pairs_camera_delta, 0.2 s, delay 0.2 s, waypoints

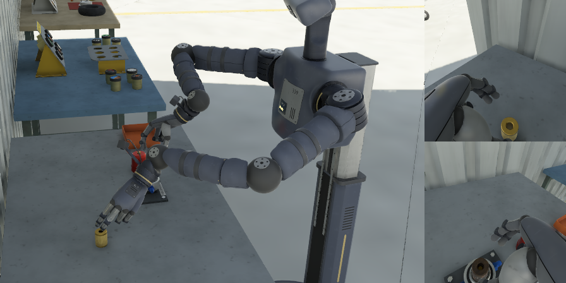R -196 25 1857, -30 95 0, -83 -26 50, 60, tips 15 9 125, 23 85 126, 6 85 125, -10 40 66, -21 39 60. L -294 212 1577, -55 70 47, 24 -40 88, 64, tips 15 -7 125, 24 -87 126, 6 -86 125, -10 -40 66, -21 -39 60. Base. Camera 962, 4 -91 -42

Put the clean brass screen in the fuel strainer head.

R: position x=-6 y=+21 z=+2 rotation rx=+0.6 ry=-0.5 rz=-0.4 grip=-5 thumb thumb_x=+0 thumb_y=+4 thumb_z=+0 index index_x=+0 index_y=-3 index_z=+0 middle middle_x=+0 middle_y=-3 middle_z=+0 ring ring_x=+0 ring_y=+0 ring_z=+0 little little_x=-1 little_y=+0 little_z=+0 | L: position x=-11 y=+16 z=+10 grip=-6 thumb thumb_x=+0 thumb_y=-5 thumb_z=+0 index index_x=+0 index_y=+3 index_z=+0 middle middle_x=+0 middle_y=+3 middle_z=+0 ring ring_x=+0 ring_y=+0 ring_z=+0 little little_x=+0 little_y=+0 little_z=-1 | base forward=+0 left=+0 turn_left=+0.0
